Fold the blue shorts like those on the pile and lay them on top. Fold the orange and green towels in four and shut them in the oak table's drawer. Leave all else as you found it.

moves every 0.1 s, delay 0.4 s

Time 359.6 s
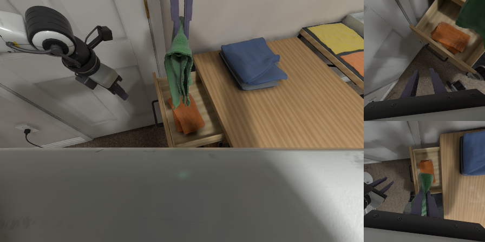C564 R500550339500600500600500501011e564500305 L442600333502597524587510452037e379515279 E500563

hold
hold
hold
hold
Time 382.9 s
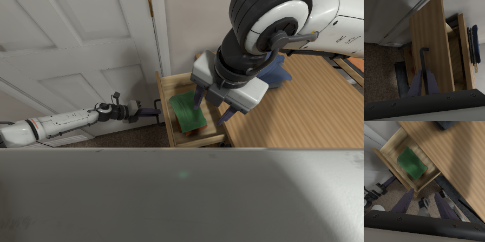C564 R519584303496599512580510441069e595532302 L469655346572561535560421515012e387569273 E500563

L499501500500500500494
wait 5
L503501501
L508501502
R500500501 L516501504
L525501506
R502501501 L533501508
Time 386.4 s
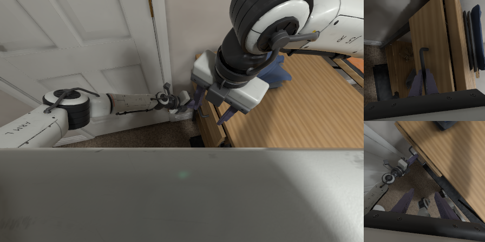C563 R519584303496599512580510441069e595532303 L525655360571561535560421515012e431570298 E500563

L514501503
L514501503
L514501503
L514501503
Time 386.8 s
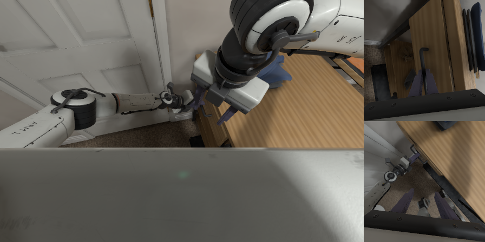C563 R519584303496599512580510441069e596532303 L529655361571561535560421515012e434571298 E500563

L514501503
L514501503
L513501502
L511501502
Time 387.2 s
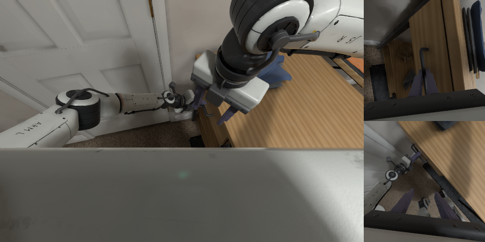C563 R519584303496599512580510441069e596532303 L531655361571561535560421515012e437571298 E500563

hold
hold
L508501501
L505500500
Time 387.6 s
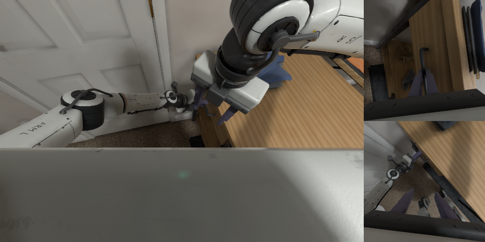C563 R519584303496599512580510441069e596532303 L533655362571561535560421515012e439571298 E500563

L503500500
L501500499500501500505
L500500499
L500499499500501500510
L499499499500501500505
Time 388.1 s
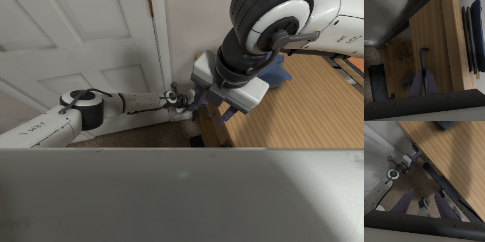C564 R519584303496599512580510441069e595532302 L533655361571561535560421515012e438571298 E500563

L499499498500501500514
L499498500
L499498500500500500509
L496496498
L493494496500500500503
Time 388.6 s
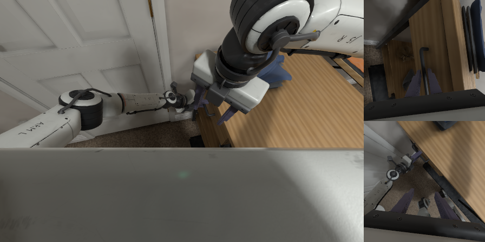C564 R519584303496599512580510441069e595532302 L532655361571561535560421515022e438571298 E500563

L488490494
L485487492500500500506
L481485491
L479484490499500501507
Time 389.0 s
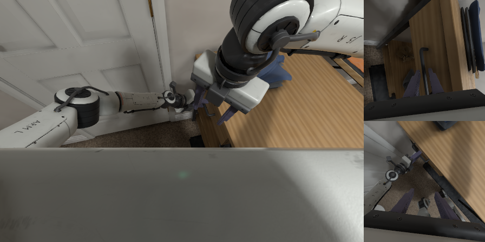C564 R519584303496599512580510441069e595532302 L531653360571561535560421515031e434568299 E500563

L478483490499500502500
L478483490499500502507
L478483491499501502500
L478483491499501502507
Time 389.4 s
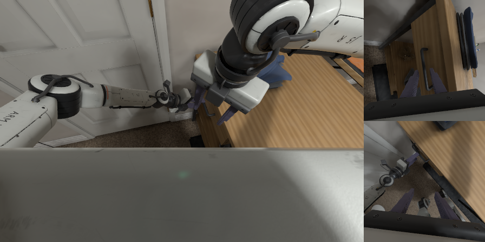C564 R519584303496599512580510441069e595532302 L523647356571561535560422515044e425559302 E500563

L478484491499500503500
L478484491500500503506
L477484491500501503500
L477484491499501502505
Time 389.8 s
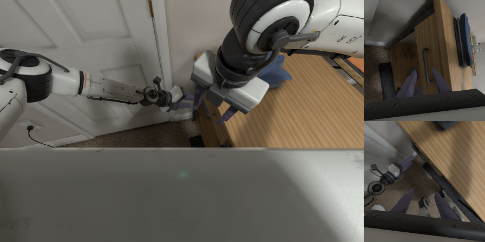C564 R519584303496599512580510441069e595532302 L513639352569564534563424515058e416546304 E500563

L481486493499500502500
L485489495499500502500
L489492496
L491495497
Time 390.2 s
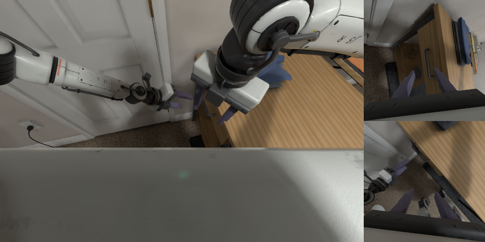C564 R519584303496599512580510441069e595532302 L503632348566567534566426516069e410534304 E500563

hold
hold
hold
hold
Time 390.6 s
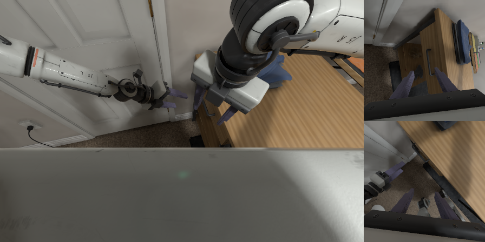C564 R519584303496599512580510441069e595532302 L498629346565568534567428516069e407529302 E500563

L500500500
hold
hold
hold
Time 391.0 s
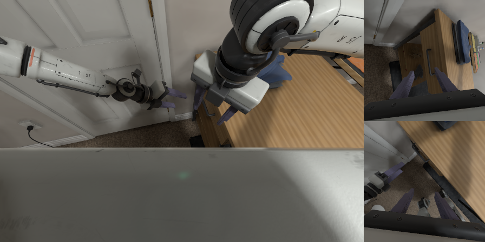C564 R519584303496599512580510441069e595532302 L497628346565568533567428516069e406528302 E500563

hold
hold
hold
hold
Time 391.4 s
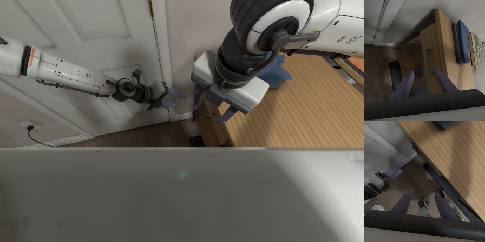C564 R519584303496599512580510441069e595532302 L497628346565568533567428516069e406528302 E500563

done
